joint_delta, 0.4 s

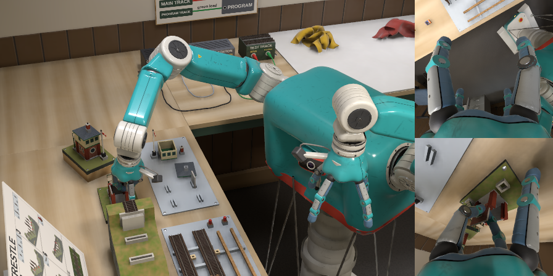R joints 119 47 -115 77 114 -84 61, 554 -268 860, -6 -30 -95, 95 -32 4, 0, tips 0 -6 123, 84 0 118, 0 6 124, -76 0 122. L joints 157 75 -120 86 -45 105 -56, 412 325 1132, 0 0 -100, 0 -100 0, 126, tips 0 73 123, 73 0 123, 0 -73 123, -73 0 123. Torso joints 277. Base. Camera 1197 927 1919, -51 -66 -56, -80 60 1

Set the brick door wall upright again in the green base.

R487527512525500538503501t500509495i501500500m500483490r499500500 B500500500
